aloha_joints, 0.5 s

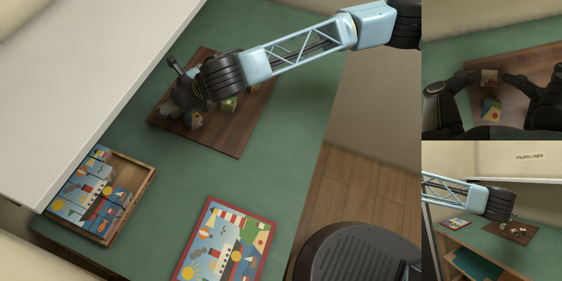R joints 44 105 83 101 -145 73 164, 886 44 68, 64 -10 -76, -14 -99 2, 40, tips 0 -32 157, 30 125 157, 0 31 160, -30 124 157. Torso joints 617. Camera 482 459 738, 29 -45 -84, -83 -56 1
[0.761, 1.827, 1.441, 1.767, -2.528, 1.269, 2.866, 0.26, 0.000, -0.032, 0.157, 0.030, 0.125, 0.157, 0.000, 0.031, 0.160, -0.030, 0.124, 0.157, 0.617]

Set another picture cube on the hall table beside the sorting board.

[0.745, 1.819, 1.403, 1.747, -2.534, 1.251, 2.902, 0.21, 0.000, -0.027, 0.158, 0.030, 0.125, 0.157, 0.000, 0.026, 0.160, -0.030, 0.124, 0.158, 0.616]
